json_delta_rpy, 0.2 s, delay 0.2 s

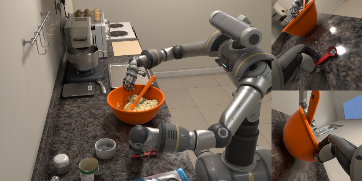R 634 -161 1018, 44 56 -71, -10 81 57, 0, tips 12 30 104, 18 41 105, 3 43 106, -11 47 102, -24 41 92. L 635 275 922, -6 0 -100, -5 100 0, 19, tips 13 -23 105, 20 -55 105, 5 -55 105, -9 -34 56, -18 -33 50. Camera 766 1288 1769, -10 -88 -46, -99 13 -3

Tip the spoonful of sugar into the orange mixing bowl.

{"left": {"grip": 0.07, "thumb": {"thumb_x": 0.1, "thumb_y": -2.7, "thumb_z": 0.2}, "index": {"index_x": 0.0, "index_y": 3.3, "index_z": -0.6}, "middle": {"middle_x": 0.0, "middle_y": 2.4, "middle_z": -0.8}}}
